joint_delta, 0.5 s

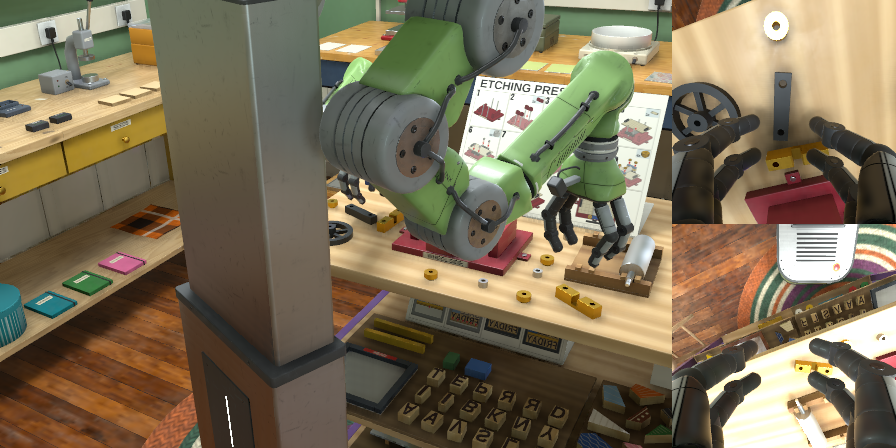R joints -4 -53 84 84 114 154 26, 347 -188 184, 0 0 -100, -3 100 0, 48, tips 18 -32 146, 18 32 147, -18 32 146, -18 -32 147. L joints 35 -19 61 56 137 124 -73, 394 410 67, -1 -1 -100, 100 7 -1, 46, tips 18 31 146, 18 -31 147, -18 -30 146, -18 31 147. Torso joints 816. Base. Camera -522 -784 715, 51 74 -43, 81 -59 -4

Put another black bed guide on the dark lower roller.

R500500500500500500500501t500499500i500500500m500500500r500500500 L521528449486533436506501t500500500i500500500m500500500r500500500 B500500500
